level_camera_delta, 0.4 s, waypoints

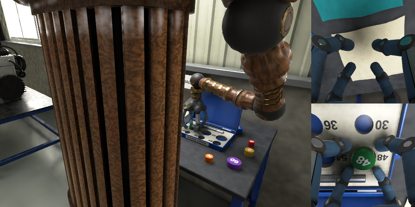R 235 540 1044, 0 100 0, -9 0 100, 68, tips 0 -44 180, 43 0 180, 0 44 180, -42 0 180. L 47 422 1224, 0 100 0, -99 0 13, 53, tips 0 36 179, 36 0 179, 0 -36 179, -36 0 179. Base. Camera 579, 0 36 93, 100 -1 0

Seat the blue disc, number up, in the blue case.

R500480500500500500544t500476499i524500499m500524499r475500499 L500501500500499499499t500500500i500500500m500500500r499500500 B500500500
